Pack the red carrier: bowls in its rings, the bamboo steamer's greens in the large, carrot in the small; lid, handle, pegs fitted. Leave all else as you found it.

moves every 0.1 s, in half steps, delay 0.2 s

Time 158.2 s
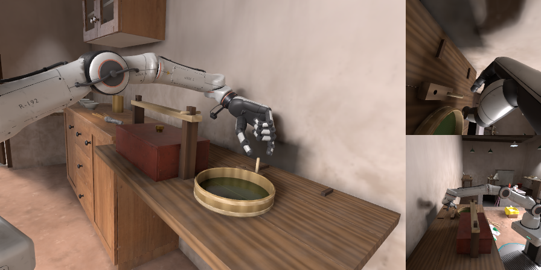C513 R553556433510569428599500514026t521533677i522599678m509562605r486557594l470556584e441505397

hold
R497498499
R497500499t500502500i500496500
R496512501t500508500i500491500
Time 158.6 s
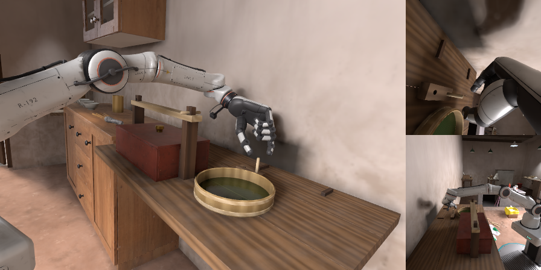C513 R553556433511569429599500515026t521533677i522599678m509562605r486557594l470556584e441504396

R497524503t500501500i500498500
R495530504t500505499i500494498m500500499r500500499l500500499
R494526502t500501500i500496500m500500501r499500500l500500501
R496514500t500503500r500500501l500500501
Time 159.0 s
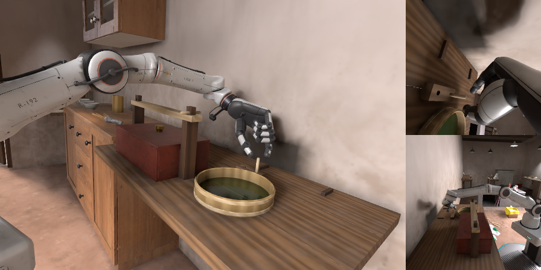C513 R552559433511570429599500515018t521538677i522594679m509562605r486557594l470556584e441504397

Rt500503500i500497500m500500501r500500501
R499498498t500504500
Rt500504500
Rt500501500i500498500m500500499r500500499l500500499
